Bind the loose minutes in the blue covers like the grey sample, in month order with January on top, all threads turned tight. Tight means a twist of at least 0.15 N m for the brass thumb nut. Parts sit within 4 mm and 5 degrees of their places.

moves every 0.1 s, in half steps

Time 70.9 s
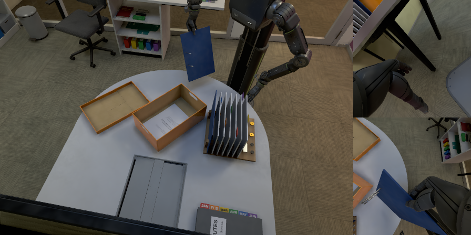C555 R533703550533575443453565560000t513533605i518544606m504543604r489542602l478540591e518638633 L653830528500600500579500562081t513510603i518411604m503410605r489410602l476412586e702722518

B490554471
B491549474
B492543476
B493537480
B494530484
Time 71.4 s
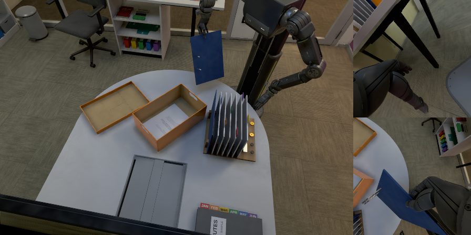C555 R547703543527575440459565564000t513533605i518545606m504543604r489542602l478540591e541638627 L665830510500600500584500554081t513510603i518411604m503410605r489410602l476412586e713722496

B495523488
B497516491
B498509494
hold
hold
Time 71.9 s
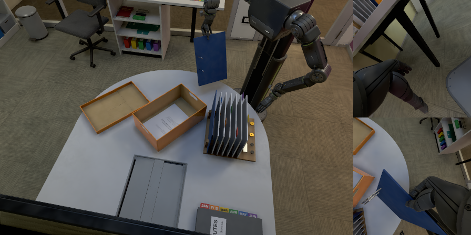C555 R552703541526575440461565565000t513533605i518545606m504543604r489542602l478540591e548638625 L668830505500600500586500551081t513510603i518411604m503410605r489410602l476412586e716722489

hold
hold
hold
R511508481500490500500
R517518464499480498500
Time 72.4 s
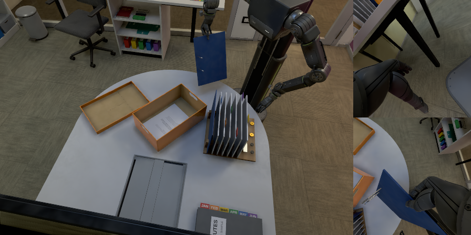C555 R552703541526575440460565565000t513533605i518545606m504543604r489542602l478540591e548638624 L668830505500600500586500552081t513510603i518411604m503410605r489410602l476412586e716722489

R524530443499470498500
R529538430499464498500
R533542422499460498500
R536542419499458498500
R538542418499458498500e494518401
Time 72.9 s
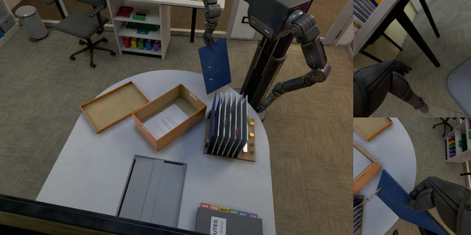C555 R557710528540575448447565554000t513533605i518545606m504543604r489542602l478540591e544641609 L668830505500600500586500552081t513510603i518411604m503410605r489410602l476412586e716722489

R538544418499458498500e497526398
R536544416499456498500e501528400
R536544419499458498500
R530548431499464498500
R521554449498472497500
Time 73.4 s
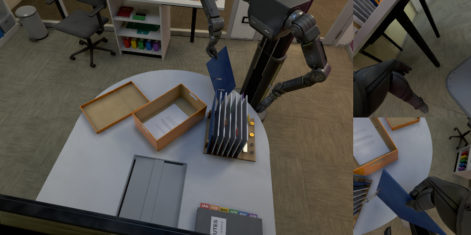C555 R564719512553575462435565538000t513533605i518544606m504543604r489542602l478540591e545646591 L668830505500600500586500552081t513510603i518411604m503410605r489410602l476412586e716722489

R502558476495482494500
R481560502493490491500t500530484m500492495r501496498
R457558526488496484500
R440558544484500479500
R426564552480500475500m502491495
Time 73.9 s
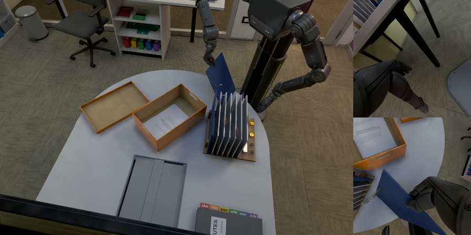C555 R561731511562570463437572529000t512533605i518544606m502543604r489542602l478540591e542656591 L668830505500600500586500552081t513510603i518411604m503410605r489410602l476412586e716722489

R423572557480500470500
R420580557478500469500
R424586556478502469500m499494497e499588561
R428592553478502469500e506590544
R432596550477502470500
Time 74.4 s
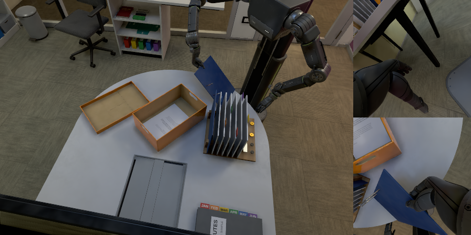C555 R546745521574550455453586519000t513533605i518544606m504543604r489542602l478540591e541673605 L668830505500600500586500552081t513510603i518411604m503410605r489410602l476412586e716722489

R437602546477500470500m500492496
R442606542477500470500
R450604536480500470500
R460596531482502473500
R477568520487502483500t501530484m502491495
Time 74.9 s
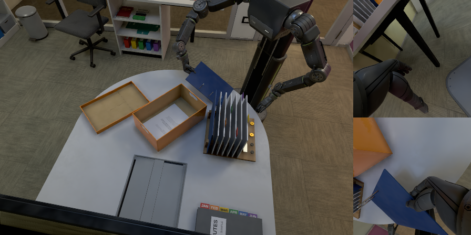C555 R535765528582527449473596506000t512533605i518544606m502543604r489542602l477540591e546694603 L668830505500600500586500552081t513510603i518411604m503410605r489410602l476412586e716722489

hold
Rm501493496
Rm498495498
R501500502
hold
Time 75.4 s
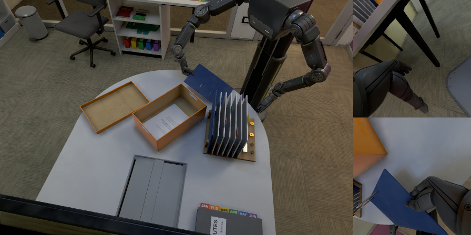C555 R534769530583521448476597503000t513533605i518544606m504544604r489542602l477540591e548698600 L668830505500600500586500552081t513510603i518411604m503410605r489410602l476412586e716722489

Rm500493496
R501500502503500500500t500524489i499484493m500494497r501497499
R502504503509500508500t500508497i499495498m500498499r500499500
R502510503516500518500t500499500i501500500m500501500r500501500l500501500
R502516503522502526500t500499500i501501500m500501500l500502500
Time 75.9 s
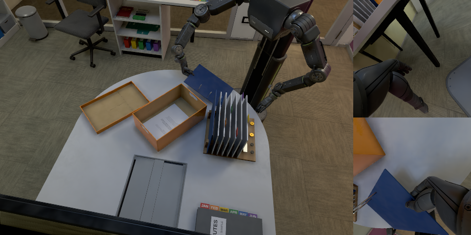C555 R533771530581528449472596507001t513531605i517545606m504545605r489543603l477541592e548698600 L668830505500600500586500552081t513510603i518411604m503410605r489410602l476412586e716722489

R501520502526504530500t500499500i501502500m500502500r500502500
R503522500528504534500t500498500i500502500m500503500r500503500l500502500e485462494
R503522500530504535500t500495499i501506499m500506500r500506500l500505500e485458484
R504520499530504535500t500489499i500511500m500511501r500511500l500518500
R504518499530506535500t500486500i500514500m500514501r500514500l502522499
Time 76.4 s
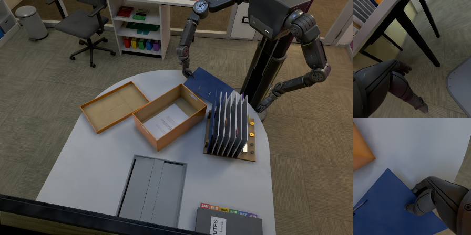C555 R533776530571554455452584526018t512523604i518554606m504554605r489553603l476556593e545691599 L668830505500600500586500552081t513510603i518411604m503410605r489410602l476412586e716722489

R504518499528506534500t500484500i500517500m500518500r500515500l505526496
R504518499527506532500m500512500r500511499l504520495
R500516500525506529500i500508499r501508499l500506499
R496514501524504527500i500504499m500502500r500509499l499499501
R492512506518504524500r500507499e502494473
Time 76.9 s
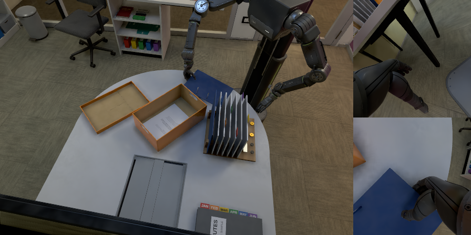C555 R533780530556574464438567541047t512510604i518571605m503568605r490571602l478574590e544685593 L668830505500600500586500552081t513510603i518411604m503410605r489410602l476412586e716722489

R487510510516502521500l499496502e503500485
R484506512i500499501r499500500
R481504515i500498501r500497501
R478502517r500496501
R476500518i500498500
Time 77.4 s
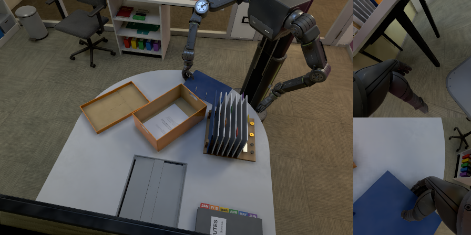C555 R529782532551580467434560544047t512510604i518570606m503569605r490571602l477571592e545686592 L668830505500600500586500552081t513510603i518411604m503410605r489410602l476412586e716722489

R476494518r500498500
R478488517i500499500
R483468513
R489446511
R496418505499500498500
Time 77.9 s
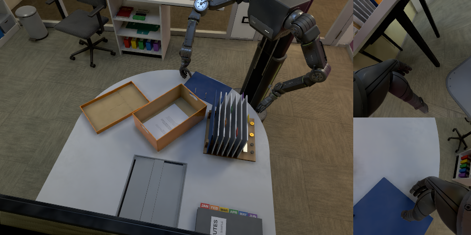C555 R525777535550580467434560545047t512510604i518569606m503569605r490569602l477571592e544684595 L668830505500600500586500552081t513510603i518411604m503410605r489410602l476412586e716722489

R503398500498500497500e484432535
R508386497496500495500e484430532
R510384497495500494500e487432533
R512400496e492444529
R510422497496500495500e495460519
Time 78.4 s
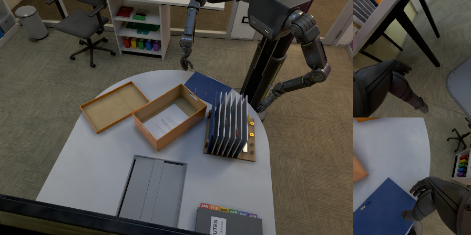C555 R527757534552578465435563543047t512510604i518569606m503569605r490569602l477571592e541671601 L668830505500600500586500552081t513510603i518411604m503410605r489410602l476412586e716722489

R507452499
R504474499
hold
hold
hold
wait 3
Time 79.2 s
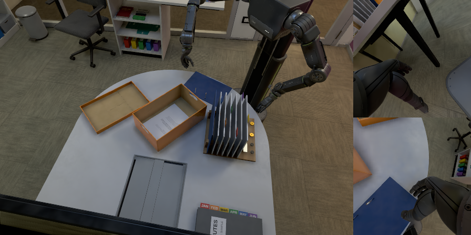C555 R527752534553577465436564543047t512510604i518569606m503569605r490569602l477571592e540668603 L668830505500600500586500552081t513510603i518411604m503410605r489410602l476412586e716722489

R501500504
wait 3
R501498502
hold
hold
R493500488500490503500t500506500i500494500m500494500r500494500l500495500
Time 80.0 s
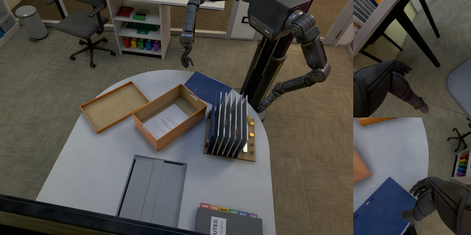C555 R527752534553577465436564543046t512510604i518569606m503569605r490569602l477571592e540668603 L668830505500600500586500552081t513510603i518411604m503410605r489410602l476412586e716722489

R484500472501480507500t500511500i500489500m500489500r500489500l500489500
R476498450503470513500t500512500i500488500m500488500r500488500l500489500
R473492432502462519500t500511500i500487500m500488500r500488500l500489500
R479480417502456522500t500509500i500494500m500495500r500495500l500496500
R485464408503454523500t500503500i500495500m500495500r500495500l500495500
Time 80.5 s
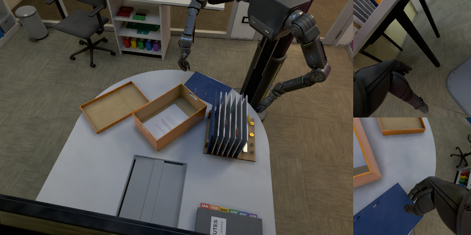C555 R522751523552582478422557528015t513525605i518553606m503553605r490554602l477556592e542669593 L668830505500600500586500552081t513510603i518411604m503410605r489410602l476412586e716722489

R497446401503452523500t500503500l500496500e522480410
R509430397502454526500t500503499i500496499m500498499e524468410
R522416394502454526500t501509497i500494498m500497499e530456414
R533404396501456527500t500501500i500501500m500499500
R543396401501458527500i500502501
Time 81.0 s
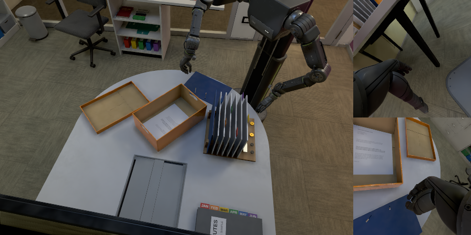C555 R525737504542591494409542502007t513530603i518549605m503550605r490551602l477553592e546663577 L668830505500600500586500552081t513510603i518411604m503410605r489410602l476412586e716722489

R550390408501462527500i500503501
R559386416501464527500m500501500
R567384426501466527500e539428452
R576380439500468530500e540418464
R583382454497468532500e539410475
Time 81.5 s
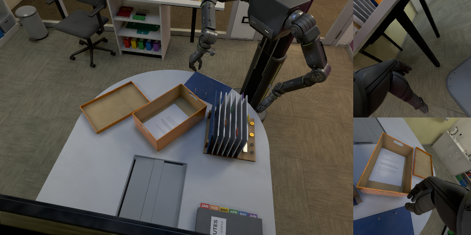C555 R536715488524597503405524480010t513528604i518551606m503551605r490551602l477553592e553650567 L668830505500600500586500552081t513510603i518411604m503410605r489410602l476412586e716722489

R593386476496470534500
R597394498494472535500
R587414518494478532500
R570438529492484526500
R545464526495490516500
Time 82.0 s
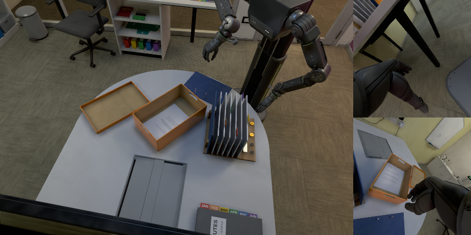C555 R552698488502600501407502464010t513528604i518551606m503551605r490551602l477553592e559633568 L668830505500600500586500552081t513510603i518411604m503410605r489410602l476412586e716722489

R523482517
hold
hold
hold
hold
hold
